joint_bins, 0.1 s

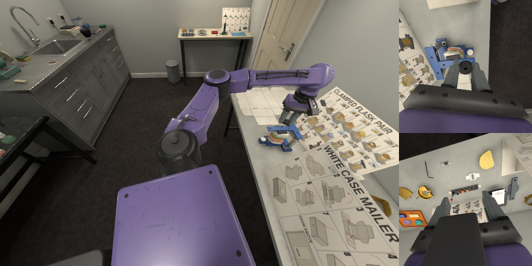R joints 124 83 85 111 -12 -152 -69, 400 -400 353, 1 0 -100, 29 96 0, 73. L joints 96 57 90 80 -47 -118 120, 569 372 228, 0 0 -100, -85 53 0, 29. Torso joints 815. Base. Head 74 52. Camera 71 72 674, 17 59 -79, 96 -27 0

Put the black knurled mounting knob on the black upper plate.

128 128 128 128 128 128 128 198 124 120 127 111 124 135 128 4 128 128 128 128 128 128
